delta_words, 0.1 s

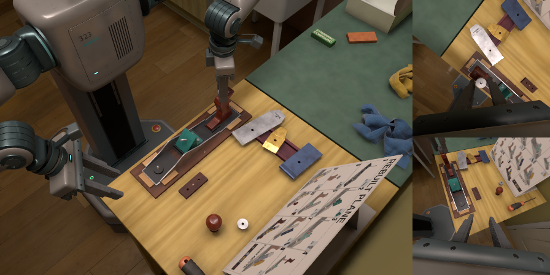R -233 766 383, 49 86 13, 25 0 -97, 46. L 26 817 701, 0 100 0, 7 0 -100, 38. Base. Camera 959, -2 83 55, 100 3 0

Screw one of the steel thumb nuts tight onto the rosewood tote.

R right 0 L down 1 ccw 8 close 38 B500500500
